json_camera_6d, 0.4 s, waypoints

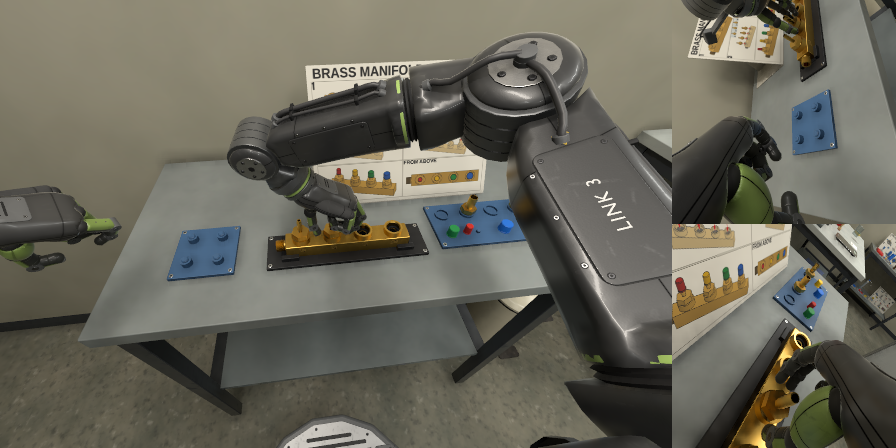R -6 6 537, 0 67 74, 98 -15 14, 45, tips 14 16 125, 24 76 125, 6 77 125, -10 40 65, -21 39 58. L -367 39 404, -23 41 88, -80 44 -42, 22, tips 17 -21 106, 17 -73 107, 6 -43 74, -10 -40 66, -21 -39 60. Base. Head -7 47. Camera 1346, 0 -68 -74
{"right": {"position": [-0.006, 0.006, 0.537], "rotation": [-0.199, -0.724, 0.661, 0.980, -0.145, 0.137], "gripper": 0.045, "thumb": [0.014, 0.016, 0.125], "index": [0.024, 0.076, 0.125], "middle": [0.006, 0.077, 0.125], "ring": [-0.010, 0.040, 0.065], "little": [-0.021, 0.039, 0.058]}, "left": {"position": [-0.367, 0.039, 0.404], "rotation": [0.560, 0.798, -0.225, -0.796, 0.441, -0.415], "gripper": 0.022, "thumb": [0.017, -0.021, 0.106], "index": [0.017, -0.073, 0.107], "middle": [0.006, -0.043, 0.074], "ring": [-0.010, -0.040, 0.066], "little": [-0.021, -0.039, 0.060]}, "base": [0.000, 0.000, 0.000], "head": [-0.122, 0.826]}

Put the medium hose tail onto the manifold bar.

{"right": {"position": [0.000, -0.023, 0.508], "rotation": [-0.367, -0.692, 0.621, 0.930, -0.270, 0.249], "gripper": 0.045, "thumb": [0.014, 0.017, 0.125], "index": [0.024, 0.076, 0.126], "middle": [0.006, 0.077, 0.125], "ring": [-0.010, 0.040, 0.065], "little": [-0.021, 0.040, 0.059]}, "left": {"position": [-0.368, 0.039, 0.404], "rotation": [0.558, 0.797, -0.230, -0.799, 0.441, -0.410], "gripper": 0.022, "thumb": [0.017, -0.021, 0.106], "index": [0.017, -0.073, 0.107], "middle": [0.006, -0.043, 0.074], "ring": [-0.010, -0.041, 0.066], "little": [-0.021, -0.039, 0.060]}, "base": [0.000, 0.000, 0.000], "head": [-0.123, 0.825]}
